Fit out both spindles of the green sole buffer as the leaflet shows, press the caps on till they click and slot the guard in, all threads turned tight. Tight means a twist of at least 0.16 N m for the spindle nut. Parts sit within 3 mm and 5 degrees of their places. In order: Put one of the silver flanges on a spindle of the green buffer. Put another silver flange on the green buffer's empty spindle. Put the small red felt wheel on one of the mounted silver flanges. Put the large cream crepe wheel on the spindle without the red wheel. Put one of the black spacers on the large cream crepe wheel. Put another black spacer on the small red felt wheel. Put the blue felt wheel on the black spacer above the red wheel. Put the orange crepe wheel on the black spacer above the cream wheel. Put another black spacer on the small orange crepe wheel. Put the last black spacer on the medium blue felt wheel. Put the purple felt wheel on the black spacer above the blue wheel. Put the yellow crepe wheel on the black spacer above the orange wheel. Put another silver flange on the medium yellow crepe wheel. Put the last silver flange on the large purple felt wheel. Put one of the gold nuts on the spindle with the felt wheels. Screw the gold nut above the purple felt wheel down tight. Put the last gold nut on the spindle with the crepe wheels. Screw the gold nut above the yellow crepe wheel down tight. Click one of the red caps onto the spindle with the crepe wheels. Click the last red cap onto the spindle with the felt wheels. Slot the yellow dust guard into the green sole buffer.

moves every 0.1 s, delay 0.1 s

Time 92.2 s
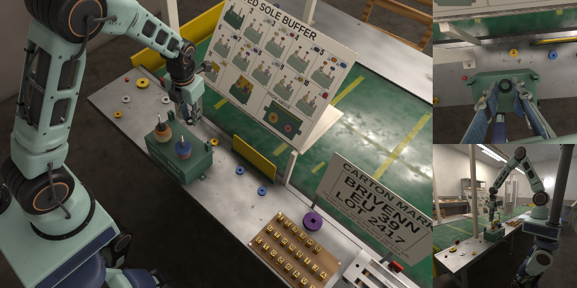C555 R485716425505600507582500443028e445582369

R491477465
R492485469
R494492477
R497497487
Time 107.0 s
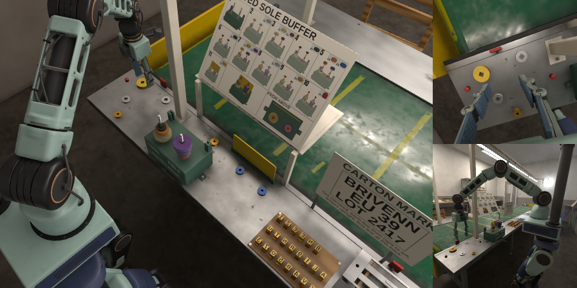C555 R438741494502600501566499425062e433622420

R486529534
R490529524500500501500
R494525515
R498519507
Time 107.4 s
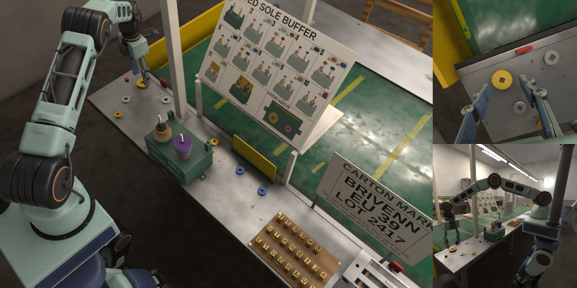C555 R434753505500600499565499424062e430641428

R500513502
hold
hold
hold
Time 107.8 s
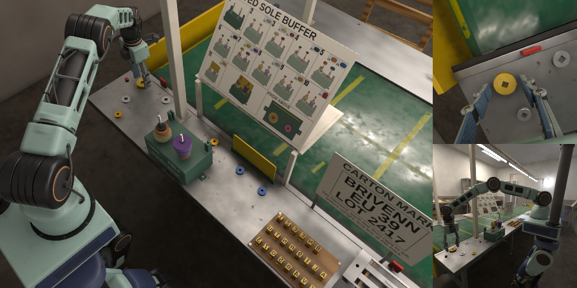C555 R434756505501600500565500424062e430643429

R500500500
R500502500
R501506500
R501509500
